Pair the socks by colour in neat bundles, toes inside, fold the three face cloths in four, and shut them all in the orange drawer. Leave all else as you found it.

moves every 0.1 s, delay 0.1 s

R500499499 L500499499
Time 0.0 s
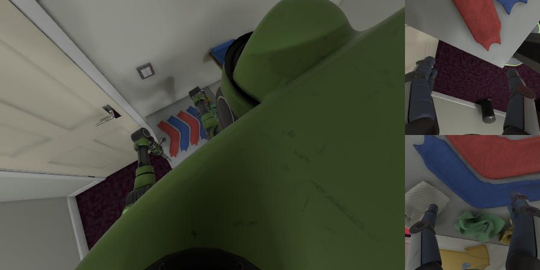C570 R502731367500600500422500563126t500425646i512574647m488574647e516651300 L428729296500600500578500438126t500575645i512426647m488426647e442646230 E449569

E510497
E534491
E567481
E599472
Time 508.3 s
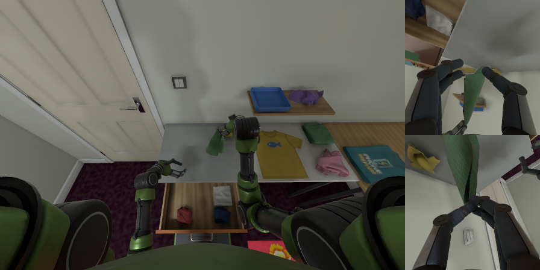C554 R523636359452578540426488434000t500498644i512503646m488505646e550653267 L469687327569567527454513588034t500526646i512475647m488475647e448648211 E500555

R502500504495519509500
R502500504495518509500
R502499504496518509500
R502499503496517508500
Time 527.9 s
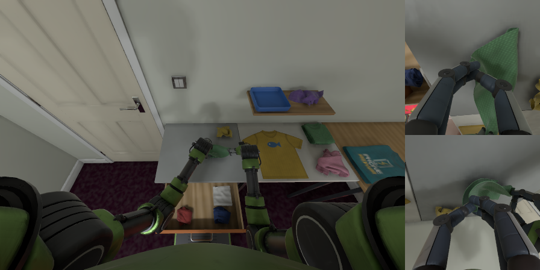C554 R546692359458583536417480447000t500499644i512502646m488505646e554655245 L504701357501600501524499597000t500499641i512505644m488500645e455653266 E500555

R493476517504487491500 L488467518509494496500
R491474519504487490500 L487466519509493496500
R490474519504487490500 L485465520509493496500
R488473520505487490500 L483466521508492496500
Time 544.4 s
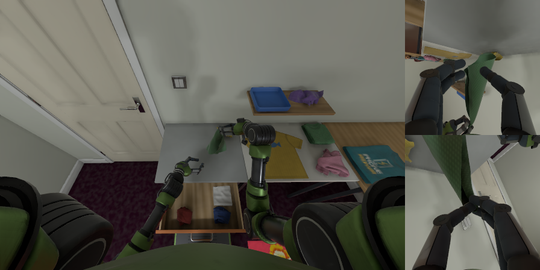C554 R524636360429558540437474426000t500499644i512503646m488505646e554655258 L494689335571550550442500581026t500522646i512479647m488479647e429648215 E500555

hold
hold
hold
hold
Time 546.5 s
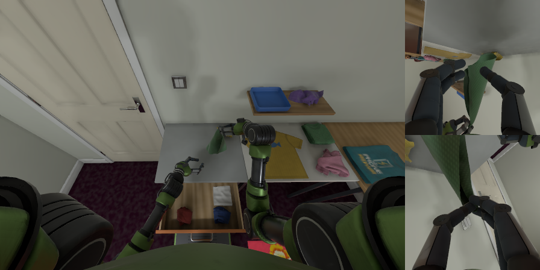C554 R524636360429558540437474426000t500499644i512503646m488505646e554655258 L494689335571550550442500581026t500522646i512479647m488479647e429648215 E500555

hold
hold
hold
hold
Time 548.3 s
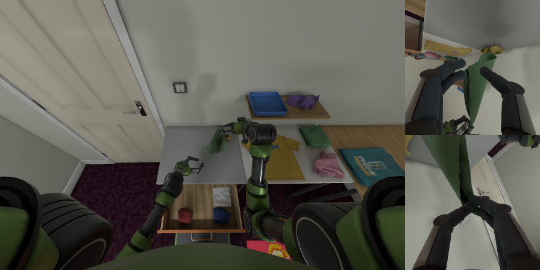C555 R525633357429558540438474426000t500499644i512503646m488505646e556653256 L495687332570550551441500581026t500522646i512479647m488479647e431647211 E500555

L500490499
hold
hold
hold
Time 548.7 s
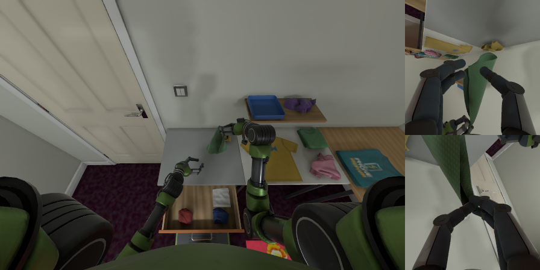C555 R526639357429558540438474426000t500499644i512503646m488505646e556657255 L496692332570550551442500581026t500522646i512479647m488479647e431651212 E500555

hold
hold
hold
hold
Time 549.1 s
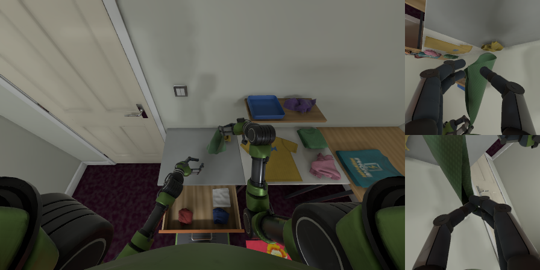C555 R526639357429558540438474426000t500499644i512503646m488505646e556657255 L496692332570550551442500581026t500522646i512479647m488479647e431651212 E500555

hold
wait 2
R500501497500502501500 L499500499499499500500t500503500i500497500m500497500
R501503495500505501500 L498502498498499501500
R501506492500510502500 L496503498497497501500
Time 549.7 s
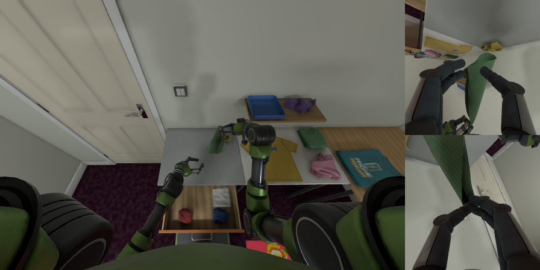C555 R526639356429557541436474427000t500499644i512503646m488505646e556657254 L495692332570550551441501581029t500524646i512477647m488477647e431651212 E500555

R501508490501514502500 L495504497496496502500
R500509488501517502500 L494505497494495502500
R501510487501519502500 L493506497493495502500
R501510487500520503500 L492506497493495503500
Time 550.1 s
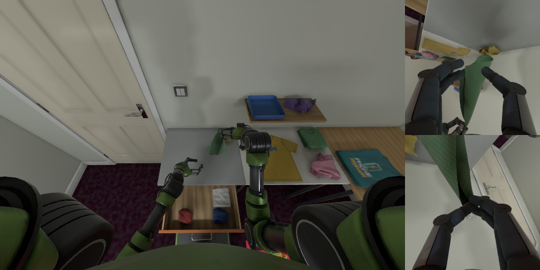C555 R527642354436556553425473439000t500499644i512503646m488504646e556658245 L493694331567555551437504578032t500525646i512476647m488476647e431651212 E500555

R501511487500520503500 L492507497493495503500
R501511487501520503500 L493507497493494503500
R501511487501520503500 L493507498493494503500
R502511487501521503500 L493507498493494502500
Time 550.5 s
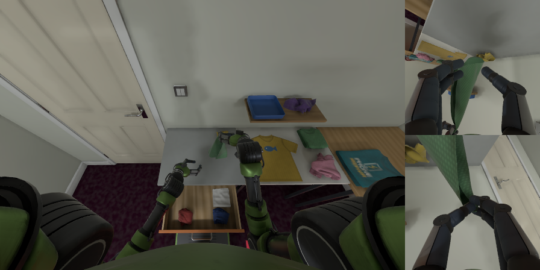C555 R527646351446554565416470455000t500499644i512503646m488504646e558658237 L491697331562560550433508574032t500525646i512476647m488476647e431651213 E500555

R501511487500521503500 L492507498493494502500
R501511487500521503500 L492507497492495502500
R501511488500520503500 L492507497492495503500
R501511488500520503500 L493507497492495503500
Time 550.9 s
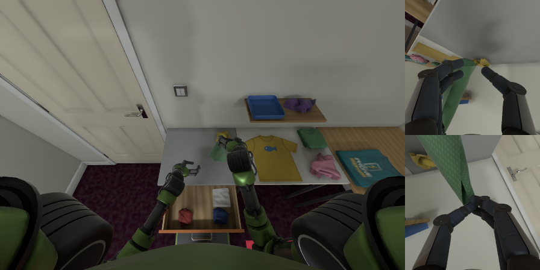C555 R528649347461552576409468476000t500499643i512503646m488504646e562657231 L488699330558565549428512569032t500525646i512476647m488476647e431652214 E500555

R501511488501520503500 L493507498493494503500
R501511488501520502500 L493507498493494503500
R501511488500521502500 L493507498493494503500
R501510488500521503500 L493507498493495502500
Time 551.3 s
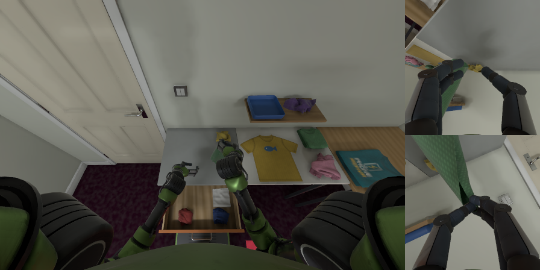C555 R529653343480551584406465499000t500499643i512503646m488504646e565657231 L486702330552572546423515562032t500525646i512476647m488476647e432653216 E500555

R500510489500520503500 L493507498493495502500
R500510489501520503500 L493507498493495502500
R500509490500519502500 L493506498493495503500
R500508491500515502500 L494505498494496502500
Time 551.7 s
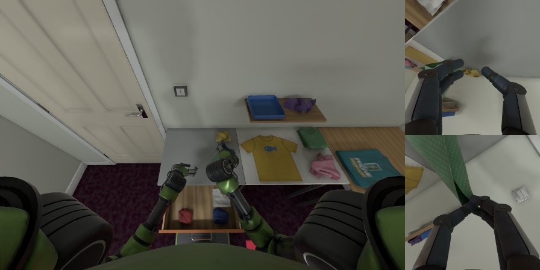C555 R529657340498550587410462520000t500499643i512503646m488504646e565657234 L483704329548576543419518556032t500525646i512476647m488476647e433653218 E500555

R501506493500511502500 L495504499496497502500
R501504495500506501500 L497502499498498501500
L499501499
hold
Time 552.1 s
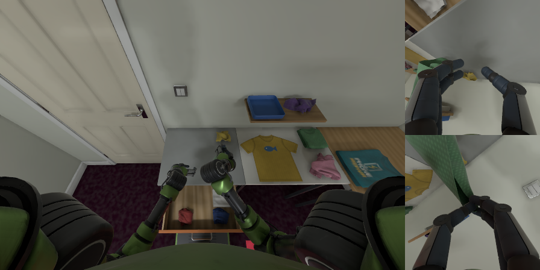C555 R530658338505550587413460528000t500499643i512503646m488504646e564657236 L482706329545579542418519553032t500525646i512476647m488476647e434654219 E500555

hold
hold
hold
hold
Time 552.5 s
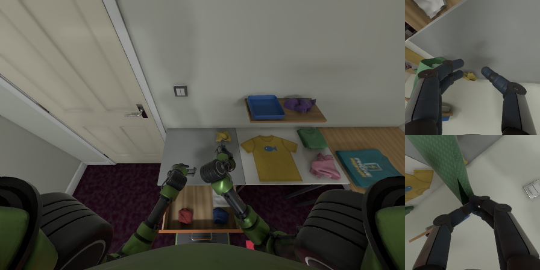C555 R530659338506550586413461529000t500499643i512503646m488504646e564657236 L482706329545579542417519553032t500525646i512476647m488476647e434654219 E500555

hold
hold
hold
hold
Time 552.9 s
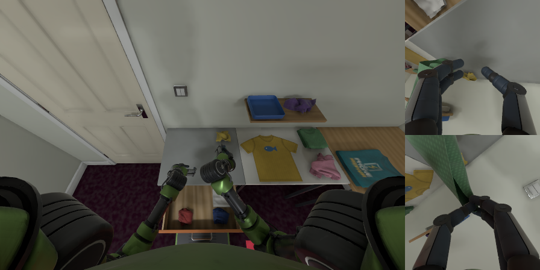C555 R530659338506550586413461529000t500499643i512503646m488504646e564657236 L482706329545579542417519553032t500525646i512476647m488476647e434654219 E500555

hold
hold
hold
hold
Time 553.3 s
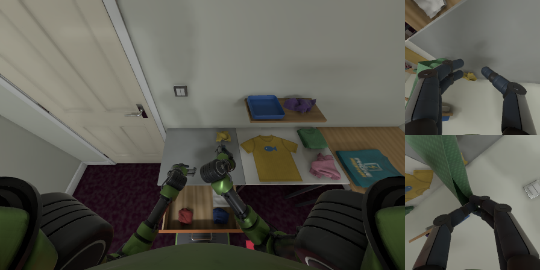C555 R530659338506550586413461529000t500499643i512503646m488504646e564657236 L482706329545579542417519553032t500525646i512476647m488476647e434654219 E500555

hold
hold
hold
hold
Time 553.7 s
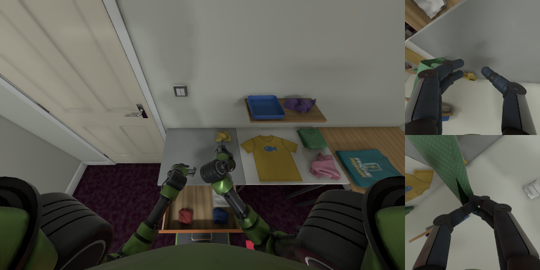C555 R530659338506550586413461529000t500499643i512503646m488504646e564657236 L482706329545579542417519553032t500525646i512476647m488476647e434654219 E500555

hold
hold
hold
hold
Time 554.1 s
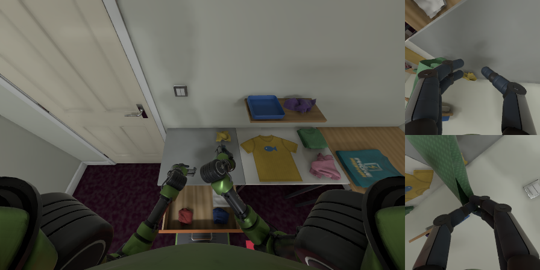C555 R530659338506550586413461529000t500499643i512503646m488504646e564657236 L482706329545579542417519553032t500525646i512476647m488476647e434654219 E500555

hold
hold
hold
hold
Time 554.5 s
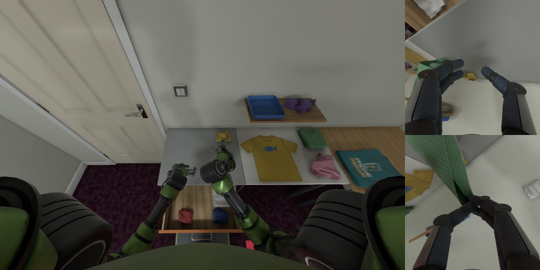C555 R530659338506550586413461529000t500499643i512503646m488504646e564657236 L482706329545579542417519553032t500525646i512476647m488476647e434654219 E500555

hold
hold
hold
hold
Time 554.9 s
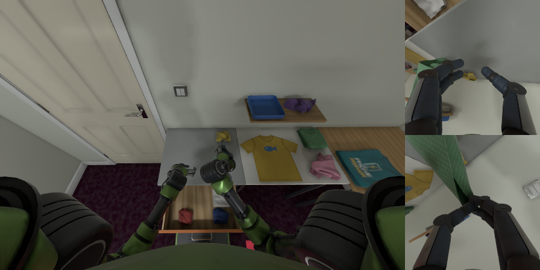C555 R530659338506550586413461529000t500499643i512503646m488504646e564657236 L482706329545579542417519553032t500525646i512476647m488476647e434654219 E500555

hold
hold
hold
R500500500
R498504504
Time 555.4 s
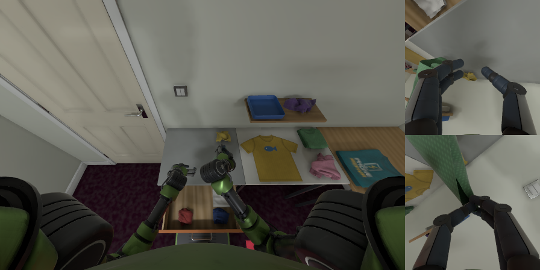C555 R530659338506550586413461529000t500499643i512503646m488504646e564657236 L482706329545579542417519553032t500525646i512476647m488476647e434654219 E500555

R497508508
R495514514498501500500
R493519519
R491523523497501501500
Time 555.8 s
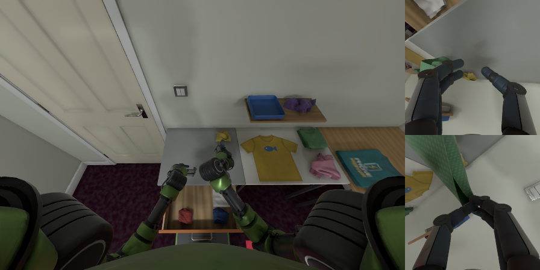C555 R528663342506551586413461530000t500499643i512503646m488504646e562658238 L482706329545579542417519553032t500525646i512476647m488476647e434654219 E500555

R490526525496500501500
R490527526496500501500
R490528526496499501500
R490529526496499501500
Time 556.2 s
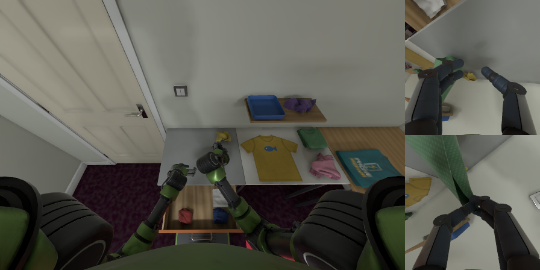C555 R525670350506554584413462531000t500499643i512503646m488504646e558658242 L482706329545579542417519553032t500525646i512476647m488476647e434654219 E500555

R490529526495498501500
R490529526495498501500
R491529526495498501500
R490529526495498501500
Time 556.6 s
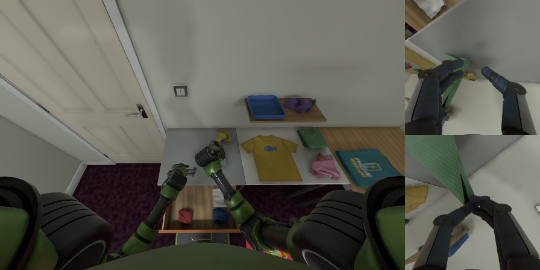C555 R521681360504559581413463531000t500499643i512503646m488504646e552658250 L482706329545579542417519553032t500525646i512476647m488476647e434654219 E500555

R491530526495498501500
R490529526495498501500
R490529526495498501500
R490529526495498501500
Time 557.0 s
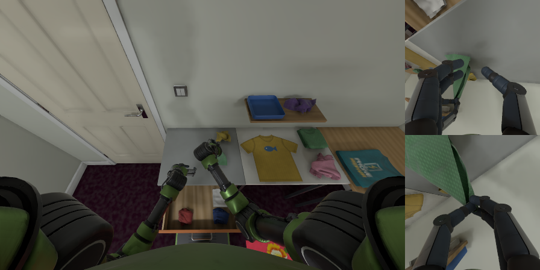C555 R518691368502564577412464532000t500499643i512503646m488504646e548656258 L482706329545579542417519553032t500525646i512476647m488476647e434654219 E500555

R490529526495497501500
R490529526494497501500
R491529526494497502500
R491528526494496502500
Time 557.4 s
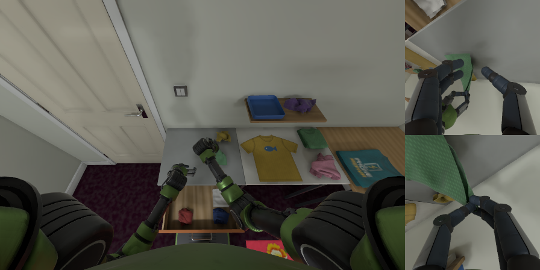C555 R515701377499568573412465531000t500499643i512503646m488504646e543654267 L482706329545579542417519553032t500525646i512476647m488476647e434654219 E500555

R491528525495496502500
R491526524495496501500
R492524522495497501500
R493520518496498501500
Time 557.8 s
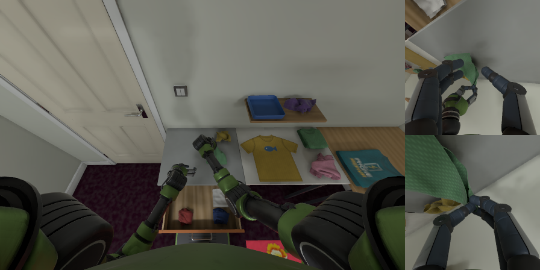C555 R512711385495572569411465530000t500499643i512503646m488504646e539650277 L482706329545579542417519553032t500525646i512476647m488476647e434654218 E500555

R495516514497498501500
R497510508
hold
hold
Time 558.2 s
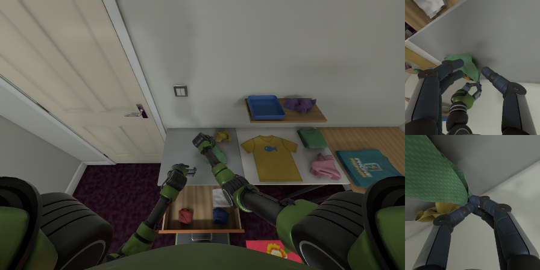C555 R510715389493574567411465529000t500499643i512503646m488504646e537648282 L482706329545579542417519553032t500525646i512476647m488476647e434654218 E500555

hold
hold
L501500500499498500500t500499500i500501500
R501499500500498501500 L502501500497495499500t500494498i500505499m500504499
R502499500500496502500 L503502501495490497500t500497500i500503500m500503500
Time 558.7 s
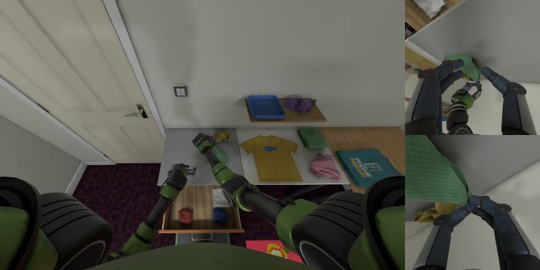C555 R510715389493574567411465529000t500499643i512503646m488504646e537648282 L482706329545579542417519552031t500525646i512477647m488476647e434654219 E500555

R503499500500495503500 L505503502493485496500t500493498i500506499m500506499
R504499499500494504500 L506504503491481495500t500501500i500500501m500499500
R504498500501493504500 L506504504490480495500t500501500i500499500m500499500
R505499500501492504500 L506505504489479495500
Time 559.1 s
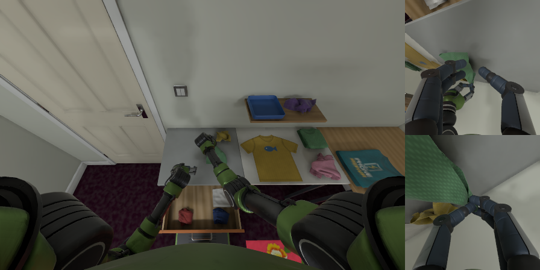C555 R511715389485574566411462523000t500499643i512503646m488504646e539649280 L484707330541581543410528533024t500521645i512480647m488479646e436655224 E500555

R505499500501492504500 L506505504489479495500t500501501
R504498500501493505500 L506504504489479495500
R504498500501493505500 L505505504489479495500
R504498499501493504500 L506505503489479495500
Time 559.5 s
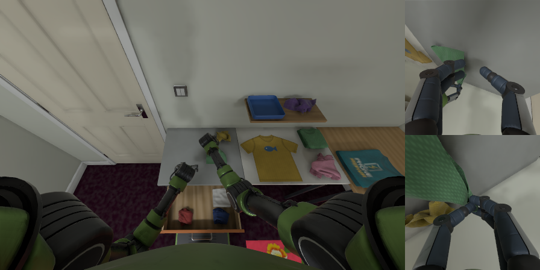C555 R512715390476572565411457515000t500499643i512503646m488504646e542651277 L485709331536583542407536507026t500522646i512479646m488479646e439657232 E500555

R504498500501492504500 L506505504489479495500
R504498500501492504500 L506504504489479495500
R504499500501492504500 L505504504489479495500
R504499500501492505500 L505504504489479495500
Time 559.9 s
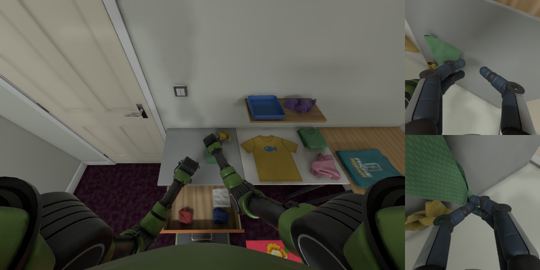C555 R513714390468570563412453507000t500499643i512503646m488504646e545652276 L487711333531587540411541480026t500522646i512479646m488479646e443658239 E500555

R504499500501493505500 L506505504489479495500
R504499499501493504500 L506505504489479494500
R504498500501493504500 L506505504490479494500
R504498500500493504500 L506504504491479494500
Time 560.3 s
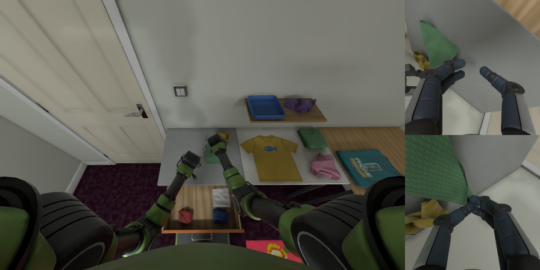C555 R514714390459568561414449499000t500499643i512503646m488504646e547652274 L488713334527589536421542455026t500522646i512479646m488479646e447658246 E500555

R503498500499493504500 L506504504492478494500
R503499500498493504500 L506503504493478494500
R502499500498493504500 L506503505493477494500
R503499500498493504500 L506503505494477494500
